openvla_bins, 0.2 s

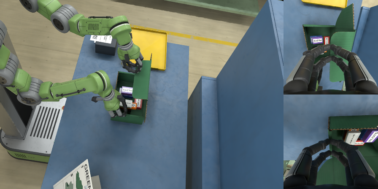R -95 80 1279, 30 52 80, 10 -85 51, 0, tips 19 -7 146, 18 5 145, -18 7 146, -18 -6 146. L -31 -122 1255, 21 52 82, 97 -3 -23, 0, tips 18 4 146, 18 -7 146, -18 -3 146, -18 8 148. Base. Camera 2064, 13 -50 -85

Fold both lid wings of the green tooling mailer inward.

128 128 128 128 128 128 0 128 128 128 128 128 128 128 128 128 128 128 128 137 135 138 128 128 128 0 128 127 128 128 130 127 128 130 127 128 126 127 128 128 128
